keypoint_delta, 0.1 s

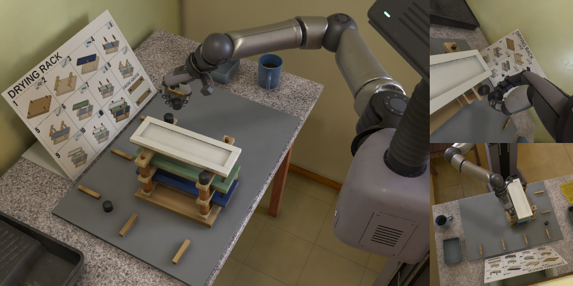R -86 820 853, -1 100 0, -98 -2 22, 16, tips 12 24 104, 21 53 105, 5 53 105, -9 36 47. Base. Camera 1055, 1 75 66, 100 -1 0

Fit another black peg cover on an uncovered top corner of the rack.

R475496456485499504513500497t502521492i498489496m500489495r500499500 B500500500
